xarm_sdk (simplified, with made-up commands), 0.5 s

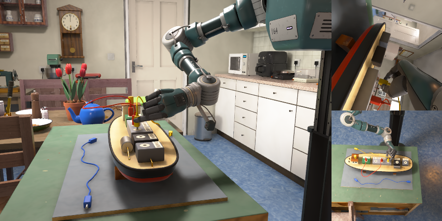R 485 -10 969, 90 -25 -36, 31 94 12, 3, tips 14 34 124, 16 58 126, 7 45 62, -10 43 56, -22 41 50. Camera 496 734 1136, -11 -98 -19, -99 11 0
arm.set_servo_cartesian([485.4, -9.8, 968.8, 161.5, 67.6, 144.8])
arm.set_gripper_position(24)
arm.move_thumb(14.3, 33.8, 124.3)
arm.move_index(15.6, 58.0, 125.9)
arm.move_middle(6.9, 45.0, 62.2)
arm.move_ring(-10.5, 42.8, 55.8)
arm.move_little(-22.3, 41.5, 50.5)

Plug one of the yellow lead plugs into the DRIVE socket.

arm.set_servo_cartesian([484.5, -11.0, 962.1, 161.6, 67.5, 144.9])
arm.set_gripper_position(0)
arm.move_thumb(20.9, 63.0, 112.1)
arm.move_index(22.1, 28.5, 111.3)
arm.move_middle(6.9, 45.0, 62.0)
arm.move_ring(-10.7, 43.0, 55.6)
arm.move_little(-21.8, 41.5, 50.9)
